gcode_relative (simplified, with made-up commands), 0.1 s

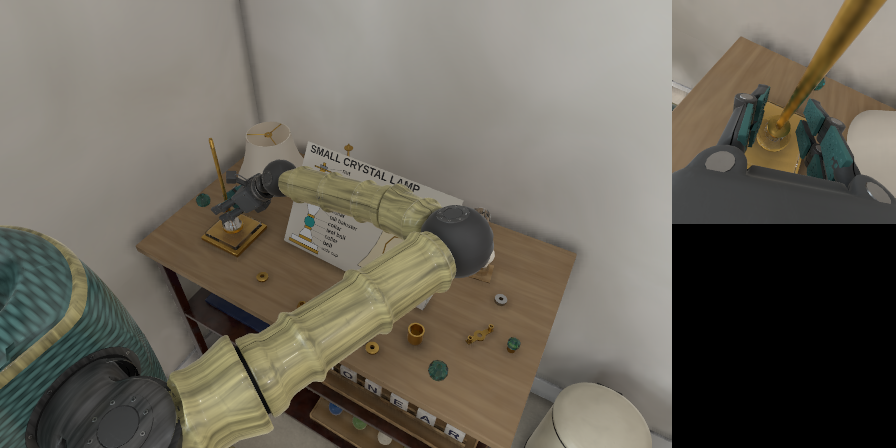R 626 206 105, -13 76 -64, 98 18 0, 46. Base. Camera 30 -544 943, 58 40 -71, 54 -84 -3

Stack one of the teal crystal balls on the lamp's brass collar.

G91 G1 X1.8 Y-10.8 Z1.8
